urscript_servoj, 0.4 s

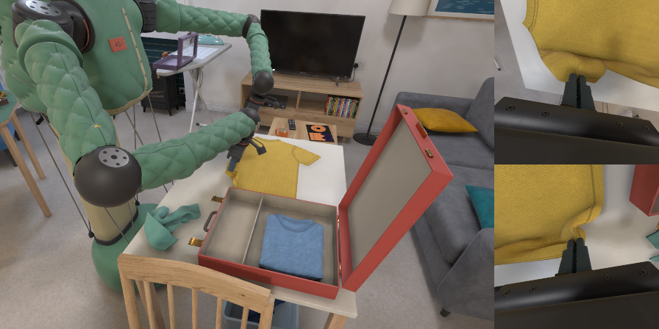R joints 66 41 -90 115 81 -87 74, 582 -104 67, -26 0 -97, -1 -100 0, 3. L joints 81 46 -103 118 90 -80 71, 582 155 117, -26 0 -96, 0 -100 1, 3. Torso joints 752. Base. Camera 815 -924 668, -17 81 -57, 97 23 3
servoj([1.1451, 0.7227, -1.5633, 2.0010, 1.4109, -1.5259, 1.2857]) # right
rq_move(247) # right
servoj([1.4196, 0.8109, -1.8002, 2.0645, 1.5663, -1.3990, 1.2393]) # left
rq_move(247) # left
set_torso([0.752])
set_base([0.000, 0.000, 0.0000])

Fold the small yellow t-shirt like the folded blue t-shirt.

servoj([1.1482, 0.6664, -1.5538, 1.8280, 1.6297, -1.6104, 1.1675]) # right
servoj([1.3886, 0.7256, -1.7756, 1.8245, 1.7836, -1.5117, 1.0648]) # left
set_base([0.000, 0.000, -0.0001])
